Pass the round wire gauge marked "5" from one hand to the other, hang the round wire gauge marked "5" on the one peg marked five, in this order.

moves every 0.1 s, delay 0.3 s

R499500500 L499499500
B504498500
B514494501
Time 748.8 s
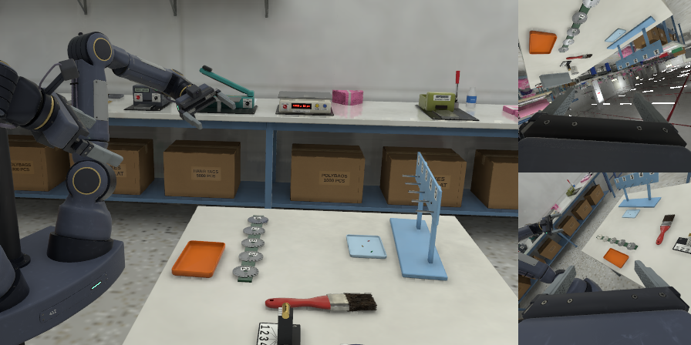C516 R432553489550551571558542430110e330522477 L471566630565531431575460553110e390522612

R501500498 L501500498 B523490501
B522490501
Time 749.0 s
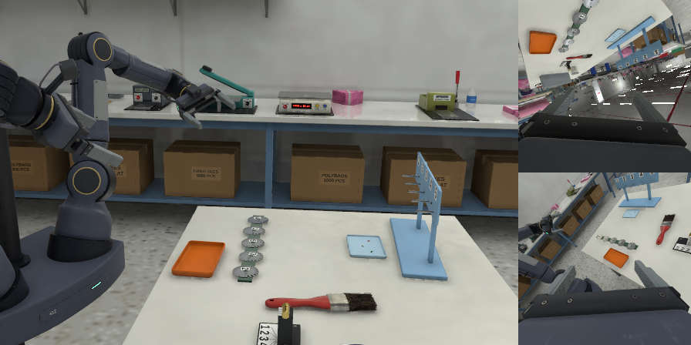C516 R431553489550551570558542430110e330522477 L471566630565531431575460553110e390522611

hold
hold
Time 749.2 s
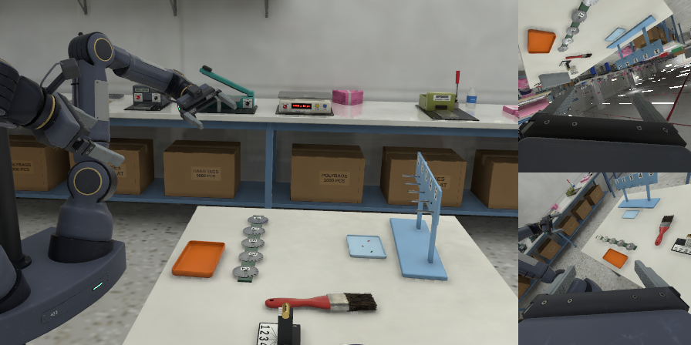C516 R435553486550551570558541430110e333522473 L475566627565531431575460553110e393522608

B500500500
B502499500
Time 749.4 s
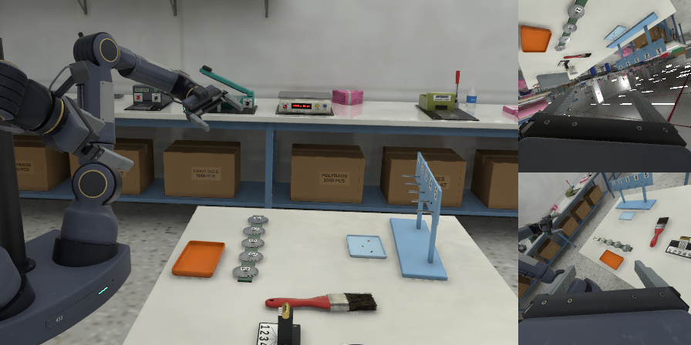C516 R439554482549550571558542430110e336522470 L478567623565531431575460553110e396522605

B504499500
B504498500
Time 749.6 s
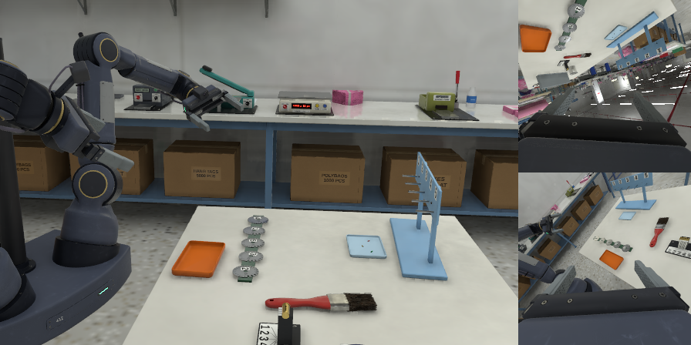C516 R437553483550551571558541430110e336522470 L476566625566531431575460553110e395522605

B505498500
B506497500
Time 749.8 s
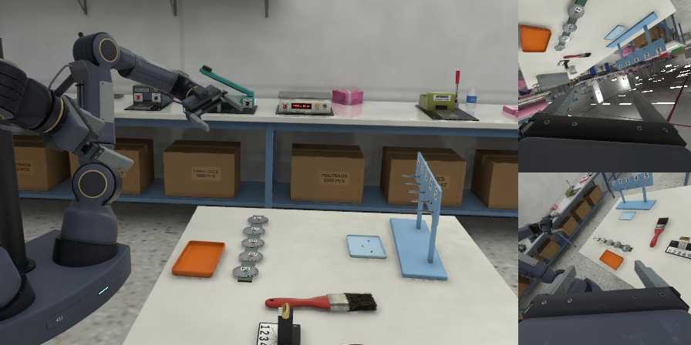C516 R438554482550551571558542430110e336522470 L478566624565531431575460553110e396522605

B506497500
B507497501
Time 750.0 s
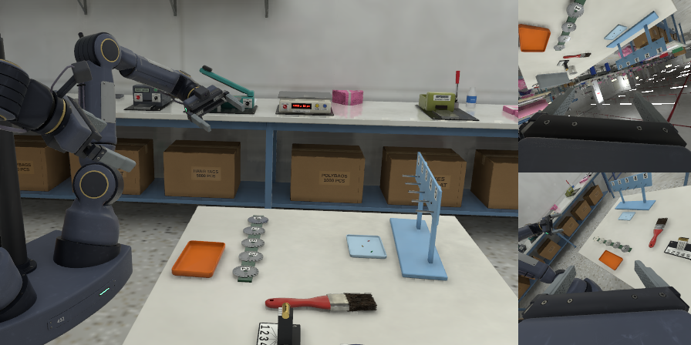C516 R439554482550551571558542430110e337522469 L478566623565531431575460553110e397522604

B508497501
B508497500
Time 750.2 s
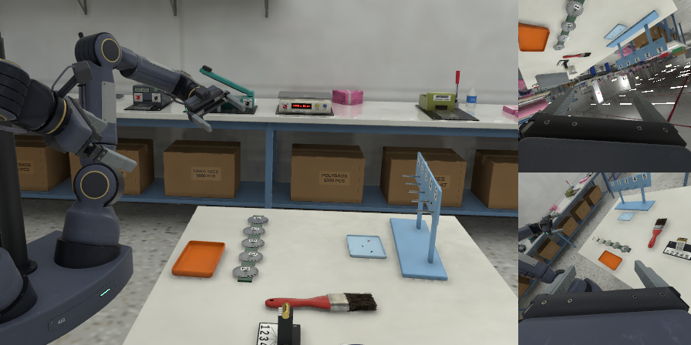C516 R440554481550551571558542430110e338522468 L479567622565531431575460553110e398522603

B508496500
B509496500
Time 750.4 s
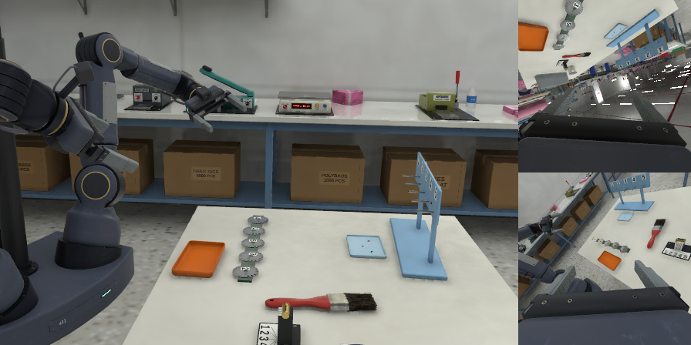C516 R441553480549551571558542430110e339522466 L480566621566531431575460553110e399522602

B510496501
B510496501
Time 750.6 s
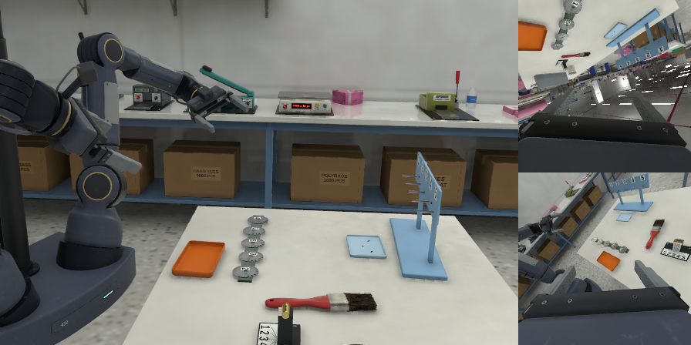C516 R442554478549551571558542430110e341522465 L482567619566531431575460553110e400522600

B510495501
B510495500
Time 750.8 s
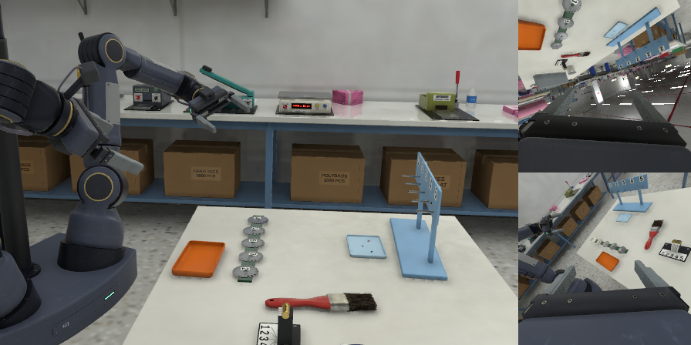C516 R444554476549551571558542430110e342522464 L483566618566531431575460553110e402522599

B511495500
B511496500
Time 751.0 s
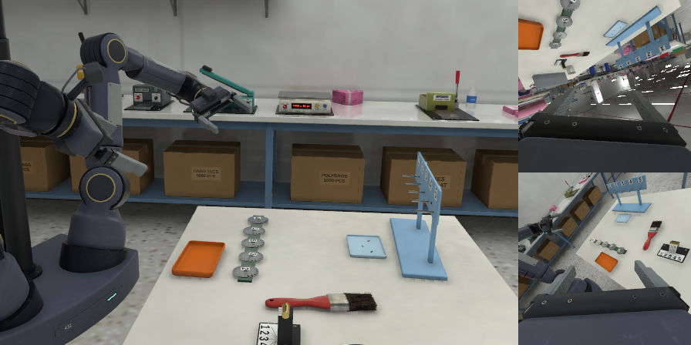C516 R445554475549551571558542430110e344522462 L484567616566531431575460554110e403522597

B510496501
B510496501
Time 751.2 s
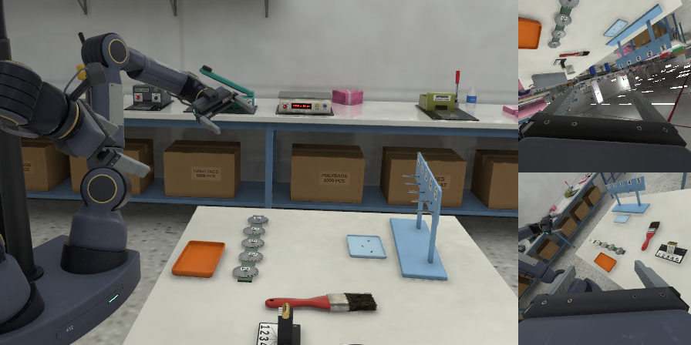C516 R447554473549551571558542430110e345522460 L486566615566531431575460553110e405522595

B510495501
B510495500
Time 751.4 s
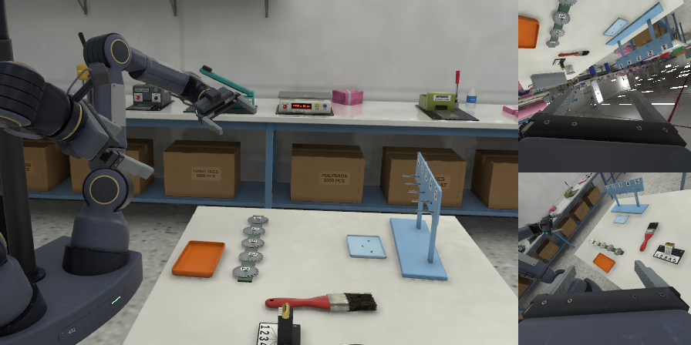C516 R449554472549551571558542430110e347522458 L488567613566531431575460554110e406522594

B509496500
B508497500
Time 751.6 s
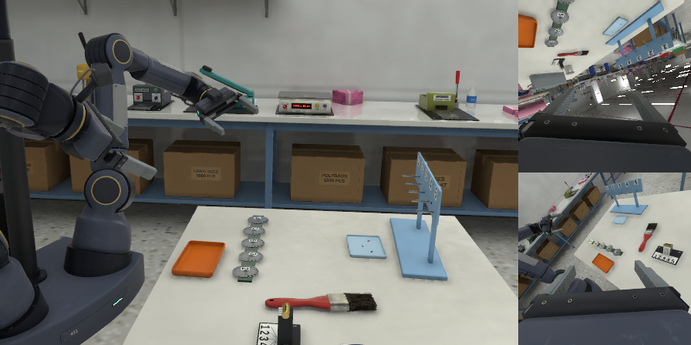C516 R450554470549551571558542430110e349522457 L489566611566531431575460554110e408522592

B508497500
B507496500
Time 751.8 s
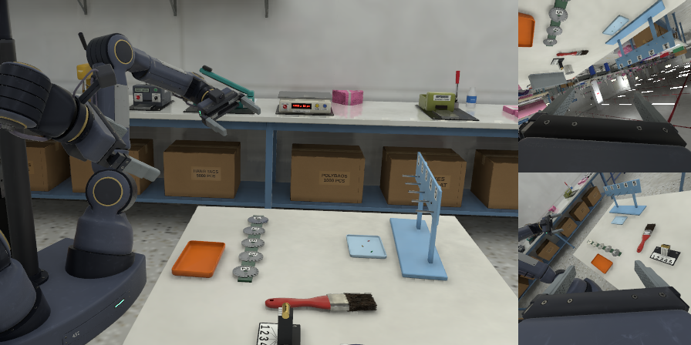C516 R452554468549551571558542430110e350522455 L490566610566531431575460554110e409522590

B507497501
B506497501
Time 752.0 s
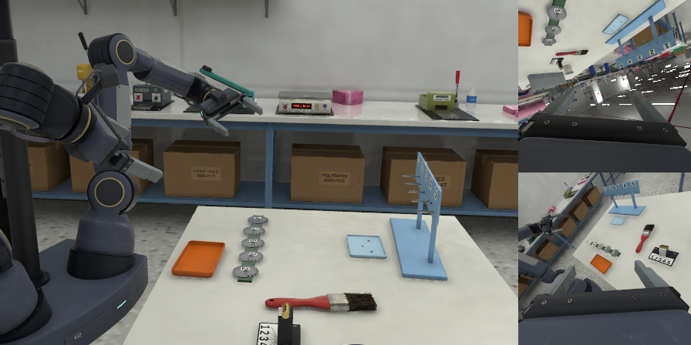C516 R453554467549551571558542430110e351522454 L492566609566531431575460554110e410522589

B505498500
B505498500
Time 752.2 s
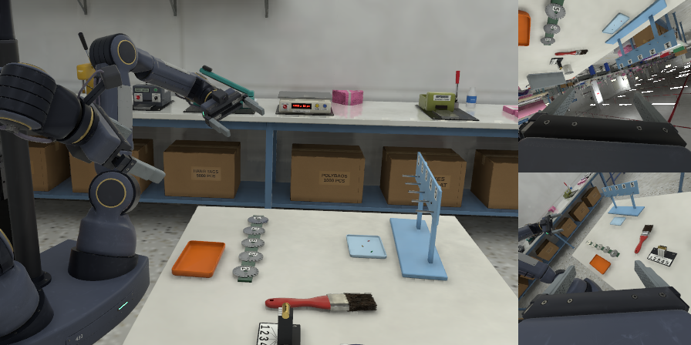C516 R454554466549551571558542430110e352522452 L493566607566531431574460554110e411522588

B504498500
B503499500
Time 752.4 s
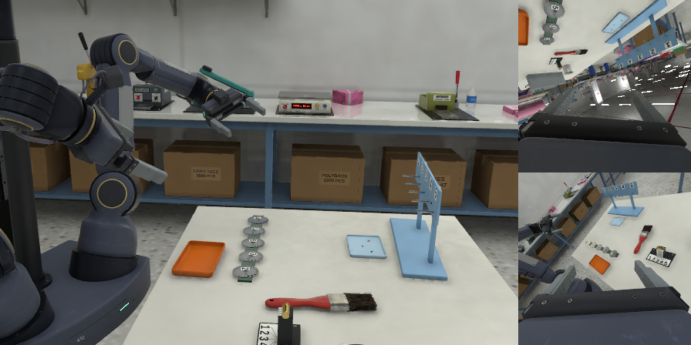C516 R455554465549551571558542430110e353522452 L493567607566531431574460554110e412522587

B502499500
hold
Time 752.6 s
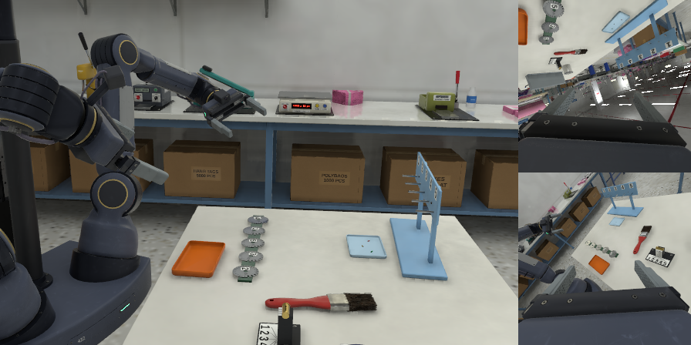C516 R456554464549551571558542430110e354522451 L494567606566531431574460554110e413522586

hold
hold
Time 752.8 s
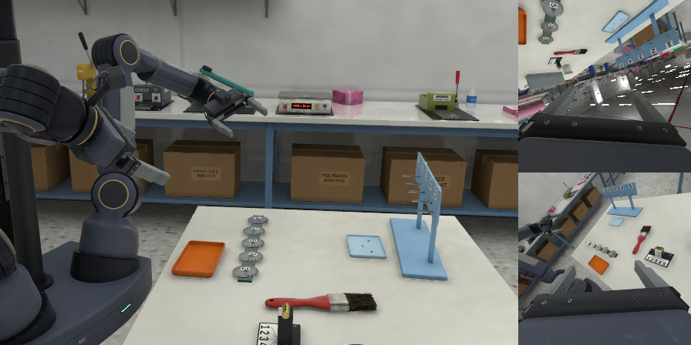C516 R456554464549551571558542430110e354522450 L494566606566531431574460554110e413522586

hold
hold
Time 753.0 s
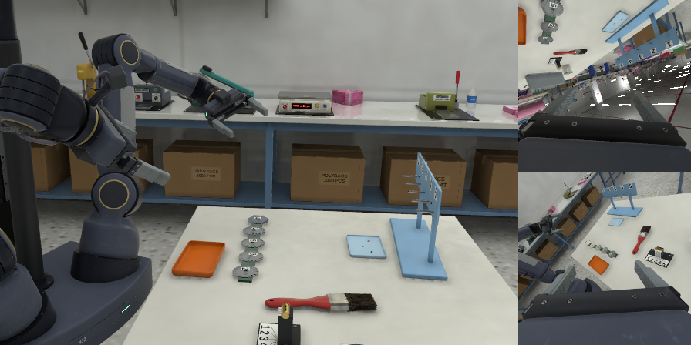C516 R456554464549551571558542430110e354522450 L494566605566531431574460554110e413522586

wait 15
R503504510499498499500 L499500496501501499500
R508509521497496499493 L498501492502502497500
R513516535495494499500 L497502487504504495500
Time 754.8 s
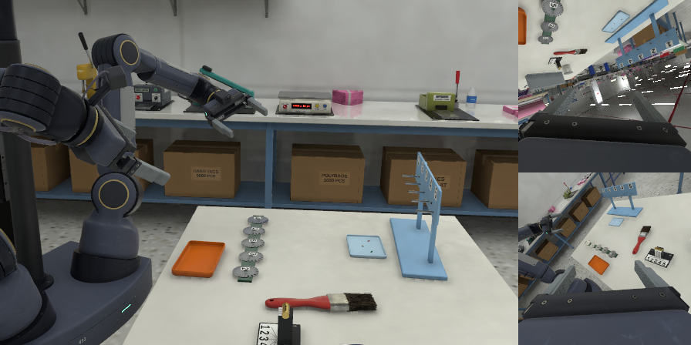C516 R456554464549551571558542430110e354522450 L494566605566531431574460554110e413522586

R516521544494493498489 L497503484505505493500
R517524548493492498500 L497503482505506493500
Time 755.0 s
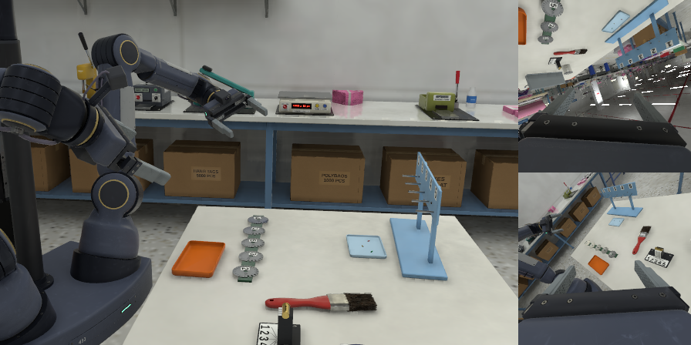C516 R457555466548551571560541431110e355522449 L494567604566531431575459553110e412522586

R518524548493492498484 L497503482505506493500
R518525547493492497500 L496503482505506493500
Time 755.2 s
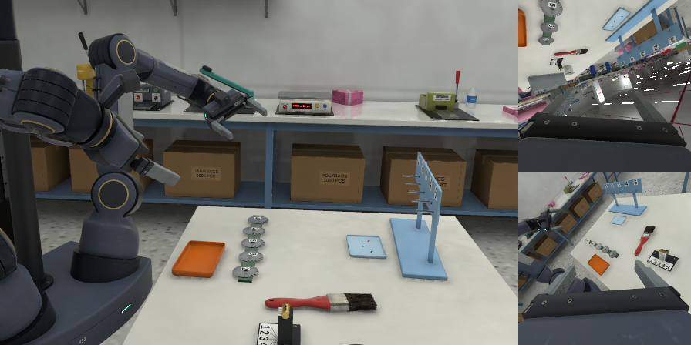C516 R460558474545554571563537432110e358523446 L494567602565530430574455549110e409522586

R517526547493492497495 L496503481505505493500
R517526547494492497500 L496503482505505493500
